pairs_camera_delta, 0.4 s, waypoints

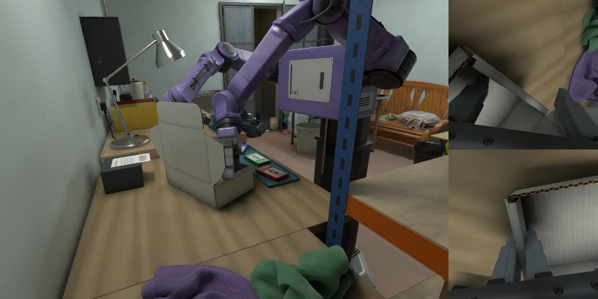R -122 49 778, 7 94 33, 70 19 -68, 14. L 20 73 609, 4 96 -28, -20 -26 -94, 91. Base. Camera 340, -6 -94 -33

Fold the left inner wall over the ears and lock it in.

R: position x=-1 y=+3 z=+2 rotation rx=+0.3 ry=-0.8 rz=+0.1 grip=-4 | L: position x=-4 y=+9 z=+8 rotation rx=+2.9 ry=+19.3 rz=+2.4 grip=-5 | base forward=+0 left=+0 turn_left=+0.0
